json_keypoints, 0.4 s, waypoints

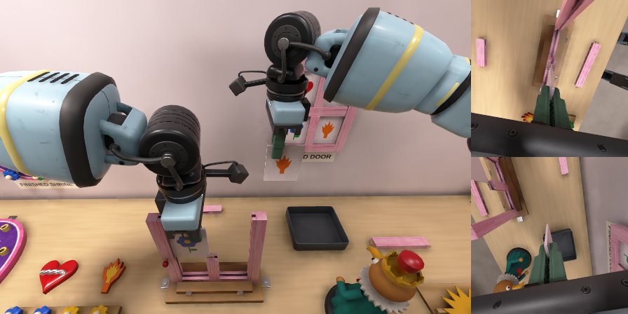R 540 -90 1097, 0 0 -100, 100 -1 0, 3. L 408 72 1004, 0 -2 -100, -100 0 0, 3. Base. Camera 186 0 1355, 79 -1 -61, -1 -100 0
{"right": {"points": [540.2, -89.6, 1217.2, 528.8, -89.6, 1097.2, 551.9, -89.8, 1097.2]}, "left": {"points": [407.8, 75.0, 1123.8, 396.5, 72.0, 1003.8, 419.6, 72.1, 1003.8]}, "base": [0.0, 0.0, 0.000]}

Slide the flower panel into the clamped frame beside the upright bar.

{"right": {"points": [541.3, -89.8, 1216.7, 531.2, -89.8, 1096.7, 551.5, -90.0, 1096.7]}, "left": {"points": [408.4, 74.2, 1112.8, 398.1, 71.9, 992.8, 418.1, 72.0, 992.8]}, "base": [0.1, 0.1, 0.000]}
